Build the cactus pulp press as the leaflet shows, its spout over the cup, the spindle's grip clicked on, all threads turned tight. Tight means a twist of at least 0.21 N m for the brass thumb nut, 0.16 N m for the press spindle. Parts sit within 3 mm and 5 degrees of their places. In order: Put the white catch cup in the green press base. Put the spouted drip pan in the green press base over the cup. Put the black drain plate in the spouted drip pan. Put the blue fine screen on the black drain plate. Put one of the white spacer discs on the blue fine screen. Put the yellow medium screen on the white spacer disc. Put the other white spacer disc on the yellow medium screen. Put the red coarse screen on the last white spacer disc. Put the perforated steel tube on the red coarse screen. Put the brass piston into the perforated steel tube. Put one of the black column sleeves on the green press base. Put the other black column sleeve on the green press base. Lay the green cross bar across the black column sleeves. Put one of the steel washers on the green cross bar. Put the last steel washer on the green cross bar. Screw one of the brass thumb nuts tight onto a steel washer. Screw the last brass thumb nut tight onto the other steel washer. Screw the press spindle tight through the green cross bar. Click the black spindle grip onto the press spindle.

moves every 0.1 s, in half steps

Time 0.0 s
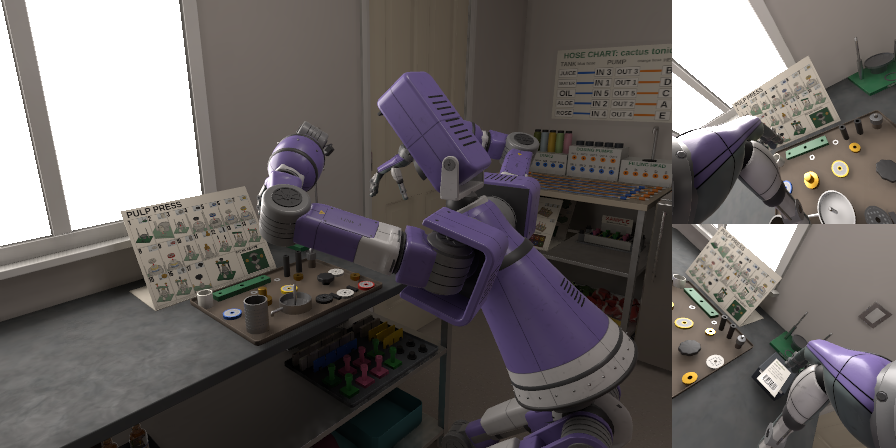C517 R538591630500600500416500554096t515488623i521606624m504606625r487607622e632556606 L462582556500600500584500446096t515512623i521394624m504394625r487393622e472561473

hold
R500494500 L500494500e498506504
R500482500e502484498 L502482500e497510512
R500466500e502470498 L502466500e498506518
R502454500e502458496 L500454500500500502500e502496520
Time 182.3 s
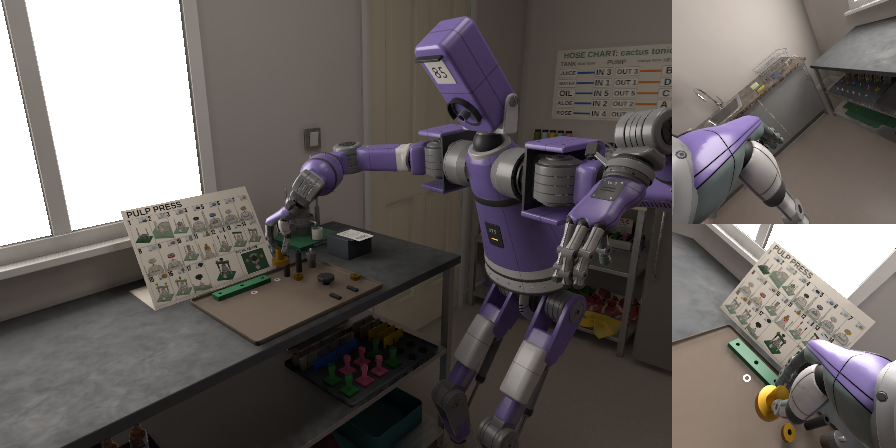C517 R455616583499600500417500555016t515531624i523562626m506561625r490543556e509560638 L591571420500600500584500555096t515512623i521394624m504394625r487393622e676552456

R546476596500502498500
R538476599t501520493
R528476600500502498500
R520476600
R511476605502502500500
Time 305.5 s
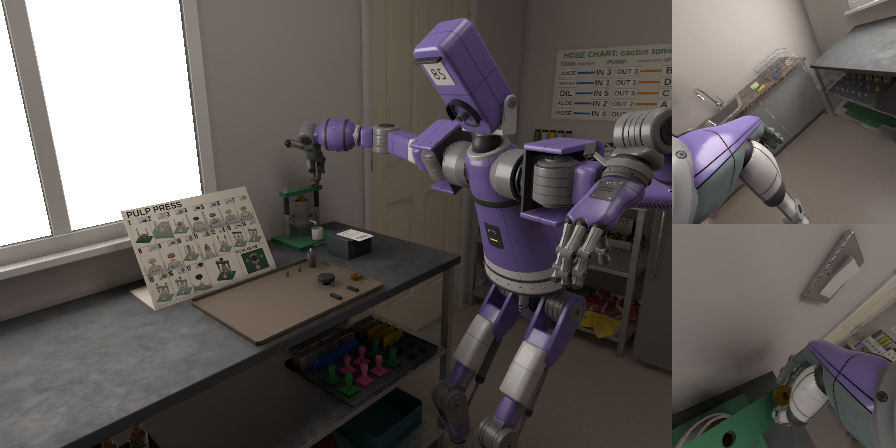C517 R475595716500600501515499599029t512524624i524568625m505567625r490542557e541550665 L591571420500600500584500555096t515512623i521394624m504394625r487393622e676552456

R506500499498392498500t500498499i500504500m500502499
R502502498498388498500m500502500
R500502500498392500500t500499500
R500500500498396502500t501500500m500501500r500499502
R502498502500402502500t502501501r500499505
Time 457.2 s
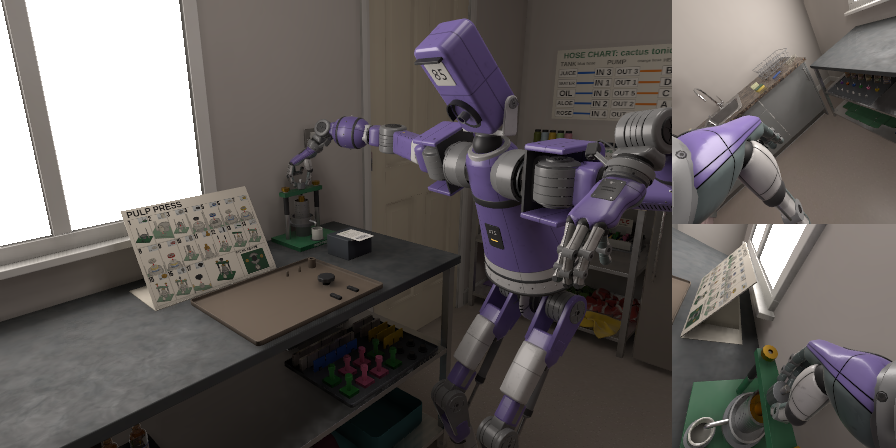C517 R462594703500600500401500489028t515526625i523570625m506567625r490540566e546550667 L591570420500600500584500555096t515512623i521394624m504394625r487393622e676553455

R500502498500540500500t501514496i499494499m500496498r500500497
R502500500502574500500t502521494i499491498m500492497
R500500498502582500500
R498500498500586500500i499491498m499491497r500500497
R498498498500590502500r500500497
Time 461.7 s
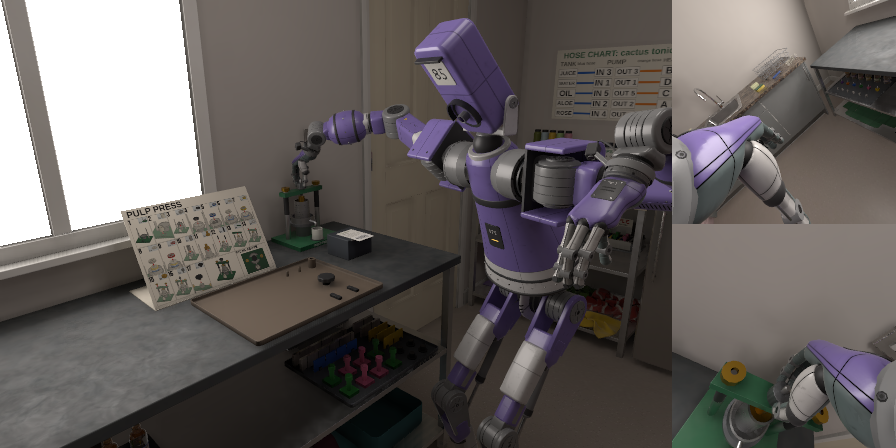C517 R462595702500600500447500585024t514528624i523568625m506566625r490541559e550536665 L591571420500600500584500555096t515512623i521394624m504394625r487393622e676553455

Rr500501497
hold
R498498502500500500500
R498498500500514500500r500501499
R498498500500554500500
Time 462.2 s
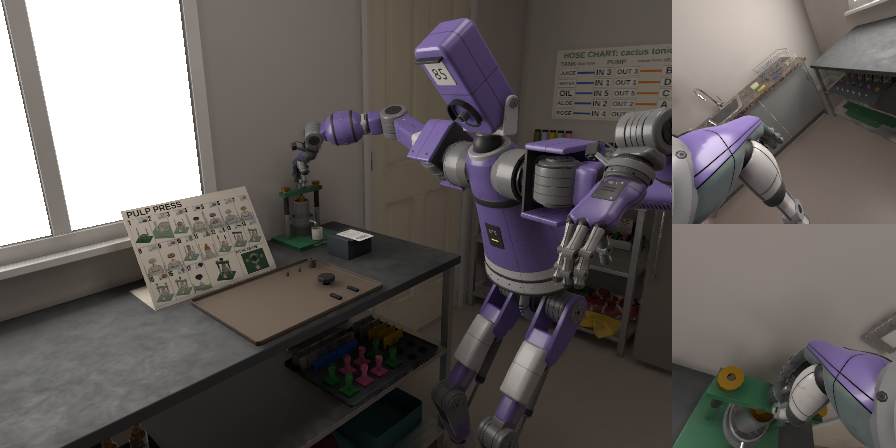C517 R462594702500600500457500590024t514528624i523568625m506566625r490542556e548536665 L591570420500600500584500555096t515512623i521394624m504394625r487393622e676553455

R496498500500586500500
R496498502500586500500e432570483
R498498502500570500500
R500498504500562500500
R502502504500554500500t507519494e434596461
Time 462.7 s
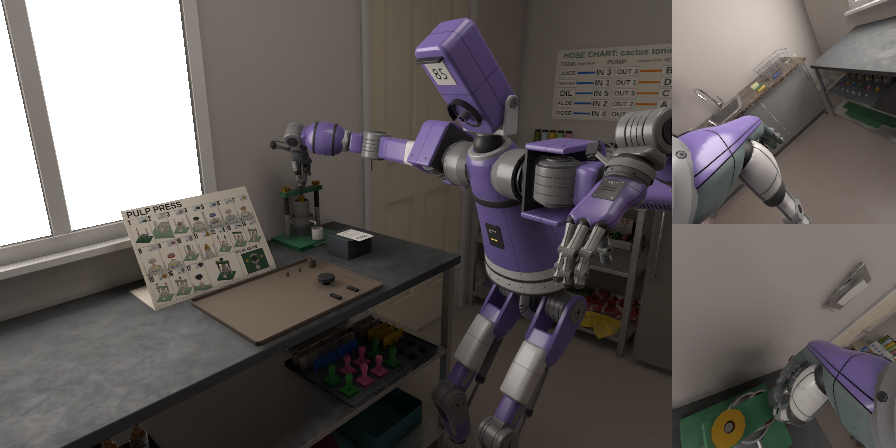C517 R462594702499600500523500597024t512527624i523566625m505566625r490543556e531555659 L591570420500600500584500555096t515512623i521394624m504394625r487393622e676553455

R504504500500530498500
R502502500500510498500
hold
hold
R500502502500498498500t503512497i500496499m500496499
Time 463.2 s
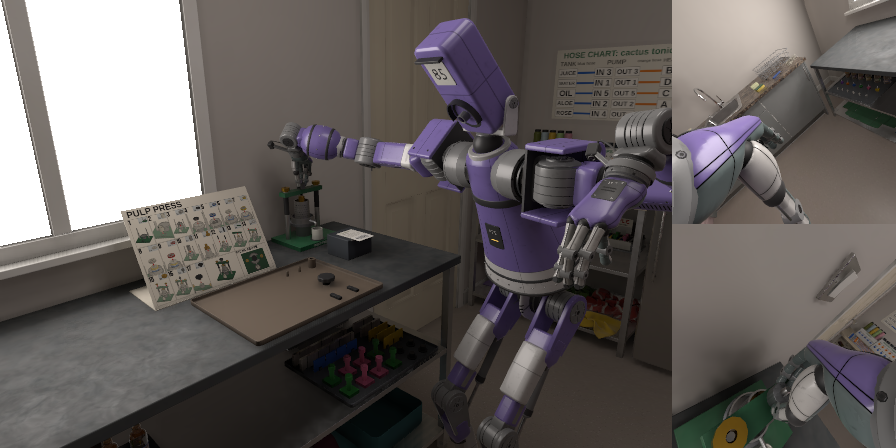C517 R462594702500600500530500595024t515527624i523567625m505565624r490543556e526560656 L591571420500600500584500555096t515512623i521394624m504394625r487393622e676553455

R500502502500494500500t500502500i500499500m500499500
R498500502500474500500t500499500i500501500m500501500
R498500502498454500500t500499500i500502500m500502500e558426536
R502502500498446498500t500499500i500503500m500502500
R504502500496440498500t500499500m500502500
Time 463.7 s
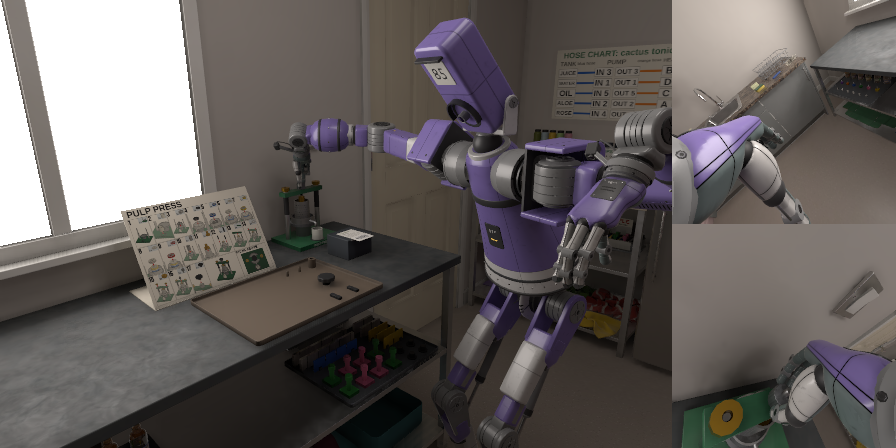C517 R461594703499600501503499600029t515524625i523569625m505568625r490543556e536548662 L591570420500600500584500555096t515512623i521394624m504394625r487393622e676553455

R504502500498418498500i500501500
R504500502498398500500
R506500501498396500500t500499500r500499504
R504500502498402500500m501501500r500499505
R500500502498406500500i500501500r500498506
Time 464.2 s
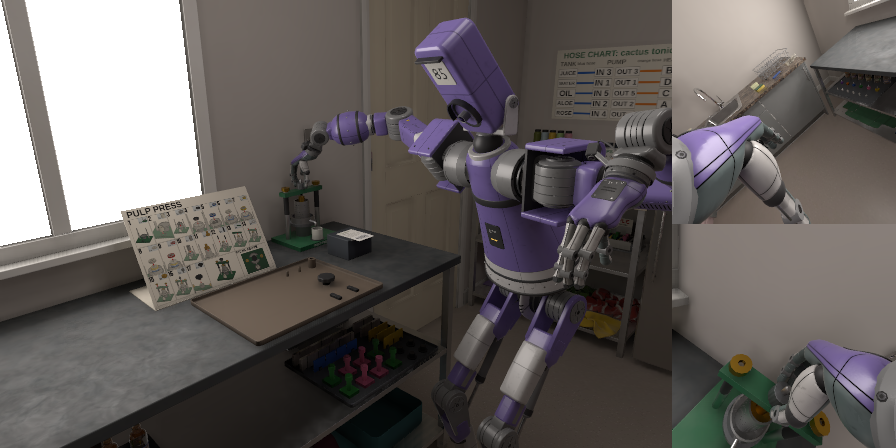C517 R462595702500600500422500563032t514523625i523570625m506570625r490542560e552538667 L591571420500600500584500555096t515512623i521394624m504394625r487393622e676553455

R500500502498410500500r500499505
R500500502500412500500t501504500i500498500m500498500r500499505
R500500502500418500500t501506500i500496500m500496500
R500500502500418500500m500496500
R500500500500436500500t500502499i501500500m501500500
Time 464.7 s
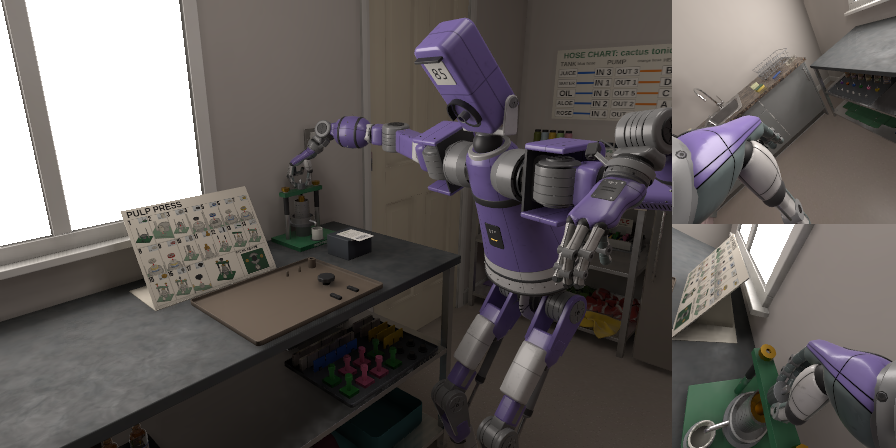C517 R462594703500600500400500492027t515526625i523569625m506567625r490540566e549549668 L591570420500600500584500555096t515512623i521394624m504394625r487393622e676553455

R500500500500498500500t500509498i500496499m500497499r500500499
R500500500500554500500t500517495i499493498m500494497r500500497
R502500500500578500500t501521494i499492498m499492497
R500500498500582502500t503519494i499492498r500500497
R498498498500584502500t503519494i499490497m500491497r500500497
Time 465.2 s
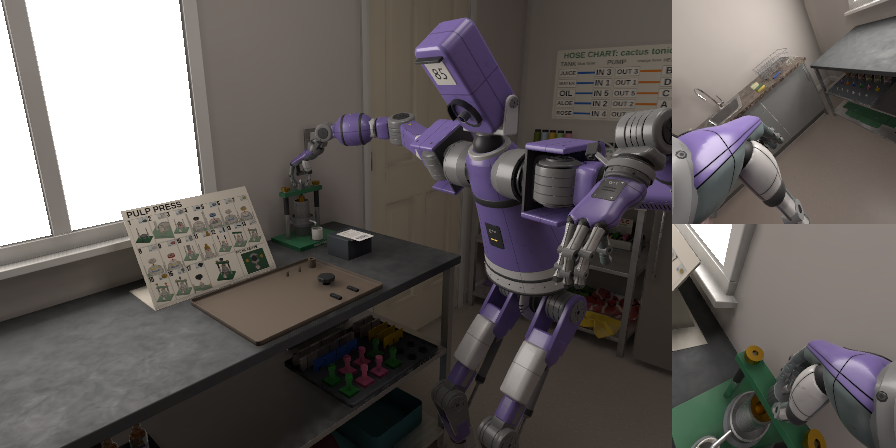C517 R462595703500600500409500541024t514528624i524568625m506567625r490540562e554542668 L591571420500600500584500555096t515512623i521394624m504394625r487393622e676553455

R498498498500586500500m500491497
R498498500500592500500r500500497
R498498500500582502500
R498498500500548502500t505519494i498491498r500501497
Re489492493
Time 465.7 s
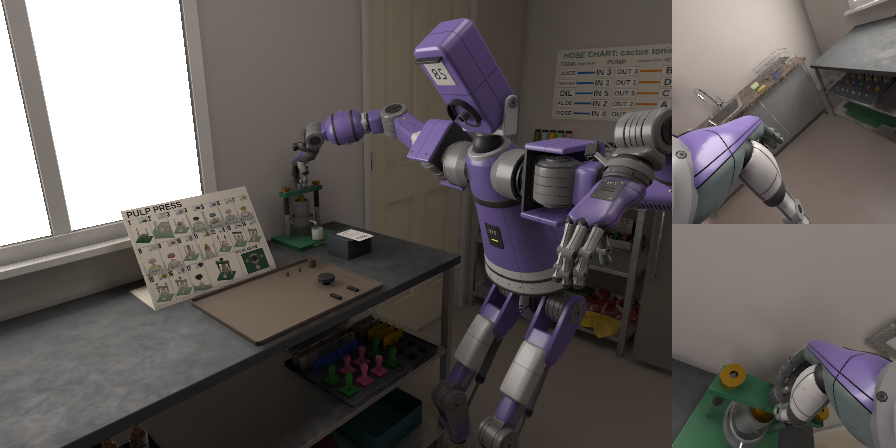C517 R462595702500600500448500586024t511528624i525566625m506567625r490541559e548535665 L591571420500600500584500555096t515512623i521394624m504394625r487393622e676553455

R500498502500504500500
Rt509520494r500501498
hold
R500498502498514500500
R498498500498556500500
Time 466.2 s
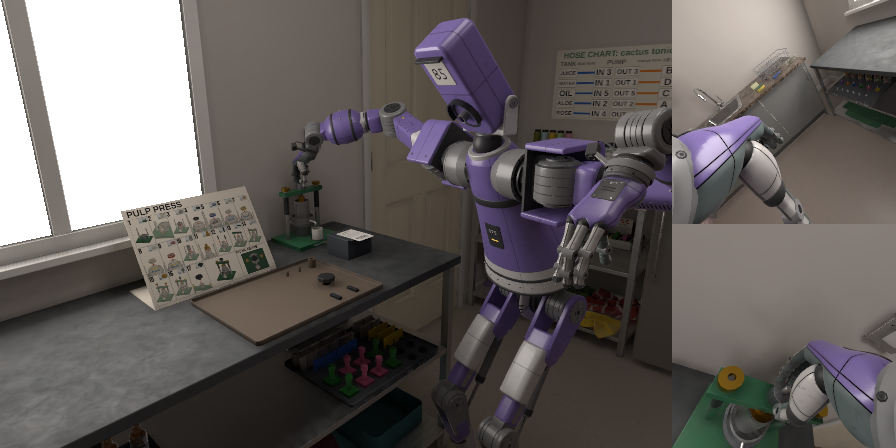C517 R462595702500600500457500590024t512527624i524567625m506566625r490542556e547534664 L591570420500600500584500555096t515512623i521394624m504394625r487393622e676553455

R498498500500586500500
R496498500500578500500t510521494r500501500e440562488
R498498500500558500500e451574493
R498498502500548500500t514521494
R498500502502544500500
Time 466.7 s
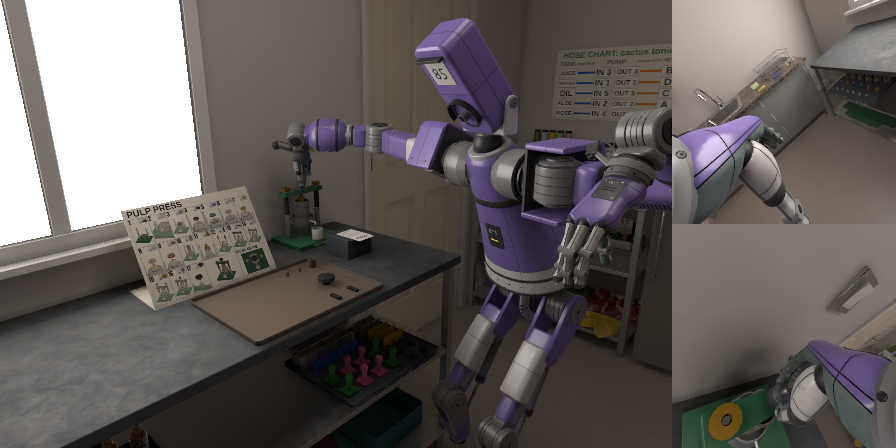C517 R462594702500600500514500599024t511527624i524566625m506566625r490543556e534548661 L591570420500600500584500555096t515512623i521394624m504394625r487393622e676553455

R500502504500544500500e440596464
R504506502498530500500t512521494i498493498m499492497
R500504498500516498500
hold
Rm500495498
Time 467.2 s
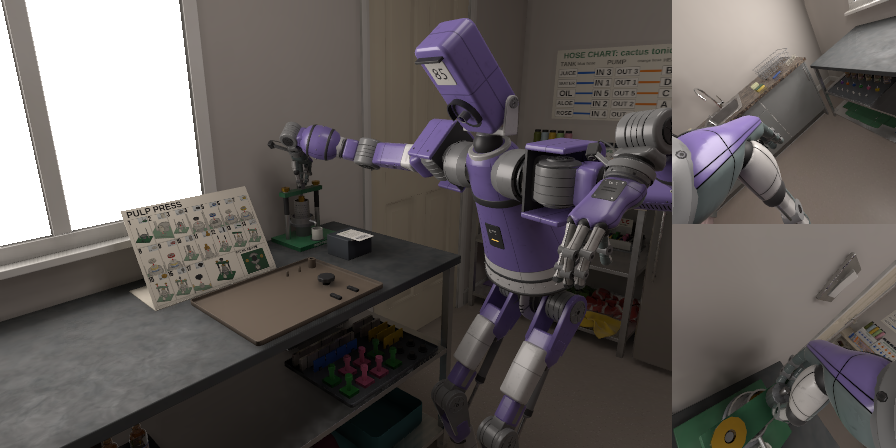C517 R462594702500600500531500595024t513527624i523566625m505565624r490543556e525561656 L591571420500600500584500555096t515512623i521394624m504394625r487393622e676553455

Rt510517495i499493498
R498504502500498500500t504506499i500497500m500498500
R498504502500494500500t500499500i500501500m500501500
R496502502500480500500t500499500
R496502500500462500500t500499500i500502500m500502500e556424534
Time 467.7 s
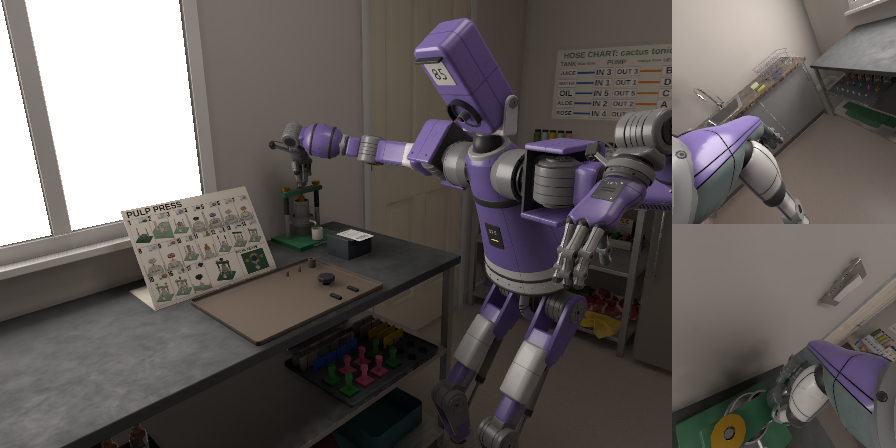C517 R462594703500600501520499598028t512524625i524567625m505566625r490543556e528558658 L591571420500600500584500555096t515512623i521394624m504394625r487393622e676553455

R500500498500452500500t501499500i500503500m500502500e559398530
R506502499498452500500t501498500m500502500
R502502498498440498500i500501500e553426511
R500498500496414500500t500498500r500499501
R502502500498398500500t501500500m500501500r500498505
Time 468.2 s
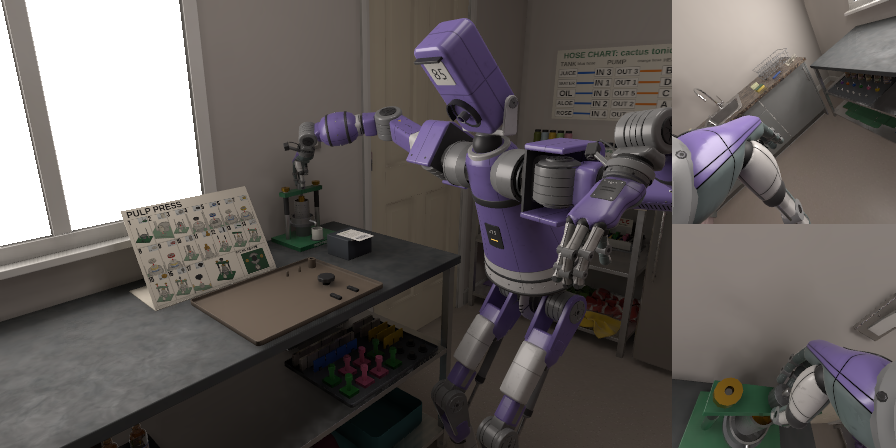C517 R462594702500600500460500592033t513522625i524570625m505569625r490543556e543537663 L591571420500600500584500555096t515512623i521394624m504394625r487393622e676553455

R506502501498396500500i500501500m501501500r500499505
R504500502498402500500t502501500m501501500r500499505
R500500502498408500500r500499505
R498500500500412500500m500501501r500499505
R500502500500416500500t500506500i500496501m500496501r500499504
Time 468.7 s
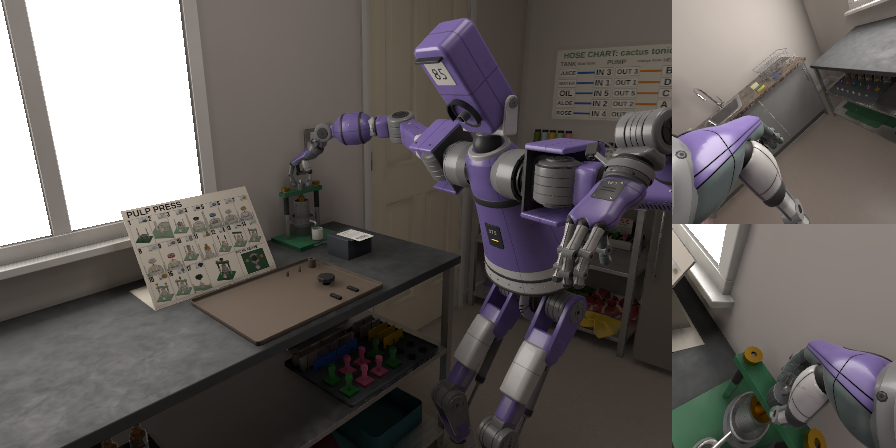C517 R462594703501600500405501530033t515522625i524571625m506570625r490540565e554541668 L591571420500600500584500555096t515512623i521394624m504394625r487393622e676553455

R500502500500418500500t500506500i500496500m500496500
R498500502500418500500t500506500i500495500m500495500e438562486
R500500500500452500500t500504499i500497499m500498499
R500500498500516500500t501511497i499494498m500495498r500500498
R502500500502564500500t502520494i499492498m500493497r500500497
